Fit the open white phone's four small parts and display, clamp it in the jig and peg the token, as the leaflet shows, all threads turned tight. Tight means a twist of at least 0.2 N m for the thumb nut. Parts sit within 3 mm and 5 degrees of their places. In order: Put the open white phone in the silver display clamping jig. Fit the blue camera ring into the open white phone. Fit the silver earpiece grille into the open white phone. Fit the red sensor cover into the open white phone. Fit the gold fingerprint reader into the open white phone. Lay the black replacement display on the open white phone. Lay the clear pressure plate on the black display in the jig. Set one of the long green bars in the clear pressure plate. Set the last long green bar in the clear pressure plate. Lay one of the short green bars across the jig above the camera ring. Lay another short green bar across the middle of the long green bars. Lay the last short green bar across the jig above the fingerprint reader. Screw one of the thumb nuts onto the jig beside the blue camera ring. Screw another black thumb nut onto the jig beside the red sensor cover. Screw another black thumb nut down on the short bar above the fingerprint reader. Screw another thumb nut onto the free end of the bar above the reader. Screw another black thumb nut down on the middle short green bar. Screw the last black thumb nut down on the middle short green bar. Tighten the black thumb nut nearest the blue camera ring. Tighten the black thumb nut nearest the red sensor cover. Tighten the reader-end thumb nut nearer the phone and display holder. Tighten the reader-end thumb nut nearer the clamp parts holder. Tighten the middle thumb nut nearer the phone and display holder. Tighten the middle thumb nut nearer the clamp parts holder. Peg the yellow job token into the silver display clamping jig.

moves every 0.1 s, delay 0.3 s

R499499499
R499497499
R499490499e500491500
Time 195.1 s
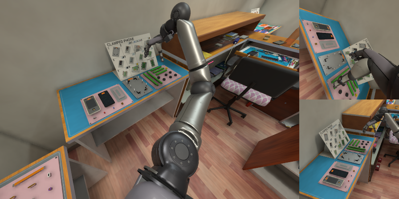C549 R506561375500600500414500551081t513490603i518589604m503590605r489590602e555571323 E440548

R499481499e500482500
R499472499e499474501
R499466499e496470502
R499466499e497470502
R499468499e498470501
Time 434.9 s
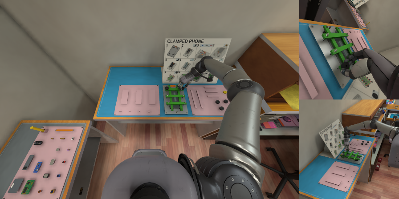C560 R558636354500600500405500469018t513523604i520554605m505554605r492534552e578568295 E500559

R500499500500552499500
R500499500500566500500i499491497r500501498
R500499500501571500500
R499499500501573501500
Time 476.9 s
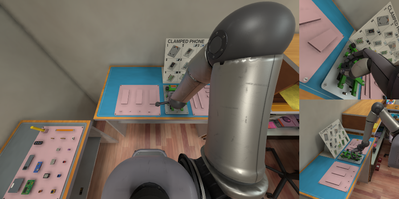C560 R531636327500600500497500600023t512521605i520555605m505557605r491536547e542521286 E500559

R498501498501432500500t501499500i500503500r500499504
R502500500502433499500t501500500r500499505e601584474
R507500502502434499500r500499504
R508498503502435499500r500499504
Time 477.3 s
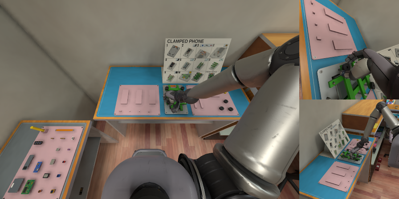C560 R529636326499600498430500571030t512518605i520560605m505561605r491535550e576531282 E500559

R505498502501435500500
R502498500500434501500
R499499499500433501500
R499499499499433501500
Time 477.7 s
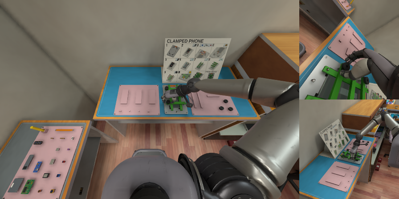C560 R530636327501600500400502497030t513518604i520560605m505561605r491533555e593555279 E500559

R498499499499433501500t500501500m500499500
R498499499499434500500t500505500i500495500m500495500
R498499498500434500500
R499499498500447500500t500504500i500495500m500494500
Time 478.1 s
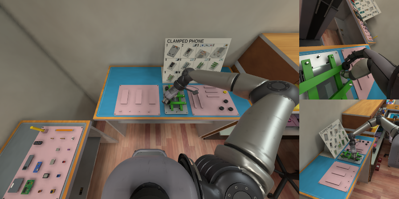C560 R531636326500600500423500436030t513518604i520560605m505561605r491533556e584560289 E500559

R499499499500466500500t500504500i500495500m500499500
Rt500499500i500495500
Ri500497500
R499499499t500506498i499497499m500495498r500501499
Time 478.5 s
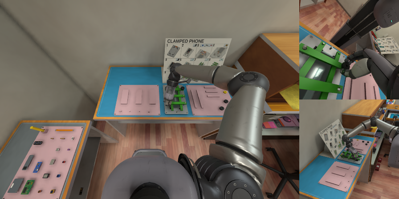C560 R531636326500600500475500403021t513522605i520555605m505556606r491533556e573560297 E500559

Rt500514496i499495498m500492497r500500498
R499499499500506500500t500508498i499497498m500495498r500500497
R499499499500526500500t500509498i499496499m499495499
R499499499500548500500t500510498i499495499r500500498
R499499499500565500500t500511497m499494498r500500498e541499472
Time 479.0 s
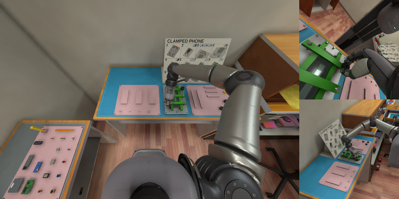C560 R531636326500600500479500402018t513523604i520553605m506555605r491534554e572560297 E500559

R499499499500572500500t500512497i499493498m500493497r500500498
R499499500500574500500r500500498
R499499500500574501500t501513497m500492497r500501498
R499499500500575501500t502514496i499493498m500491497r500501498
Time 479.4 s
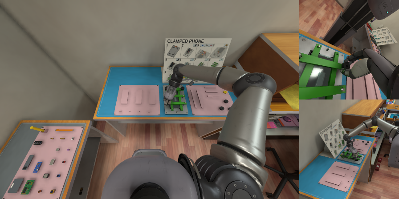C560 R531636326500600501434501425018t513524604i520553605m505555605r491534551e583559290 E500559

R499499500500574501500t502516495i498492497m500490496r500501498
R498499500500569501500r500501498
R497499500500563502500m499490496
R497498500500561502500
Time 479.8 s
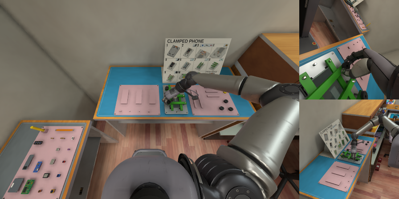C559 R531636326501600500400501509017t512524604i520553605m506555605r491535549e593554278 E500559

R499498500500563501500e401425524
R501498501500567499500t504517495i500495499m500492497r500501499
R503498501501571498500
R503498500501573497500
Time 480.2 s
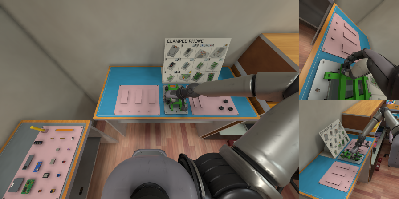C560 R529636326499600499424500565017t511523604i519551604m505554605r491535547e575531282 E500559

R503499499501573497500
R502499499501559498500t502511497i499496499m499494498
R501499499501520499500t499502499i499498499m500499499
R501499499501480500500t498499500i499500500m500501500
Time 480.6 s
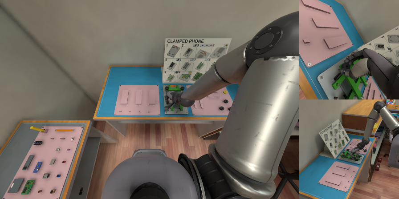C560 R530636326499600499492501600017t513524604i520552605m506555605r491536546e539521285 E500559

R502499499500451500500t498497500i500502500m500502500
R501499498500438500500t499497500i500503500m500503500
R499500498500434501500t499496500i500505500m500505500r500499501
R498500498500433501500t500498500i500506500r500499504
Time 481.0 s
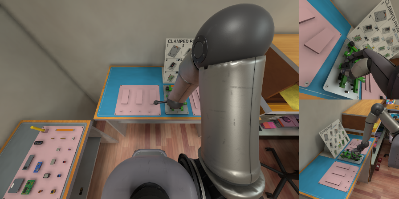C560 R531636327500600500512500599021t513522605i520554605m505556605r491536546e538521285 E500559

R499500498501435500500i500504500r500497505
R501500499502437499500r500498506e611575472
R504500501502437499500t501500500r500499505e591589474
R507499502502437499500e558583486
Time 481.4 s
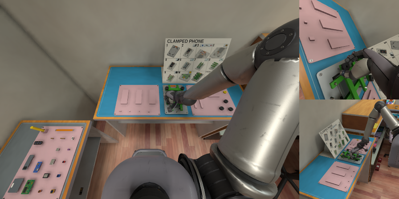C560 R529636326499600498436500577030t512518604i520560605m505561605r491535550e571528282 E500559

R507498502501436500500
R503498501500435501500r500500501
R499498499500434501500
R497498499500433501500
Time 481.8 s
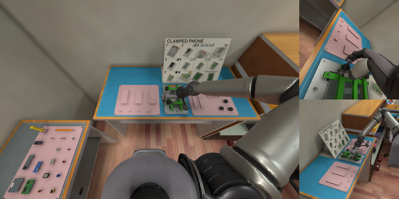C559 R530636326501600500403501525030t513518605i520561605m505561605r491534554e593553278 E500559

R498498499500433501500
R498499499499433500500t500504500i500495500m500495500
R498499499499433500500t500505500
R498499499499437500500t500505500i500494500m500495500e462505526
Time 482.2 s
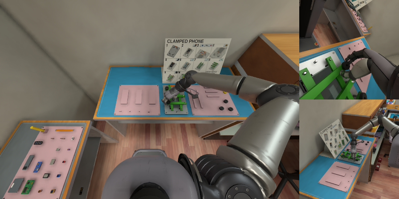C560 R531636326501600501411501454030t513518604i520561605m505561605r491534555e586560287 E500559

R499499499500454500500t500504500i500494500m500497500
Rt500499500i500498500m500499500
R500499499500490500500t500506499i499497499m500497499
Rt500513496i499495498m500494497r500500498
